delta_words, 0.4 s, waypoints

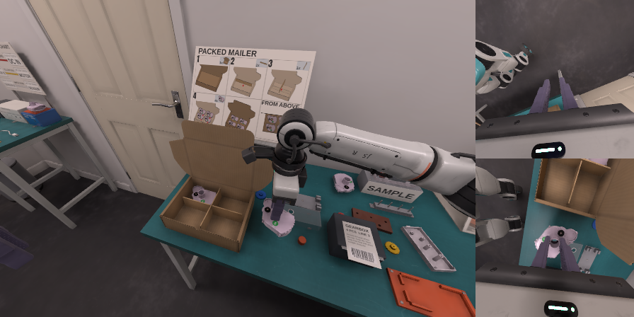R 106 414 272, 0 100 0, 20 0 98, 25. L -398 327 127, 0 100 0, -81 0 58, 25. Base. Head 0 39. Camera 563, 0 64 77, 100 0 0

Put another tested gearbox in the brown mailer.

R left 157 down 14 away 18 ccw 23 close 25 L right 0 tipaway 0 B500500500
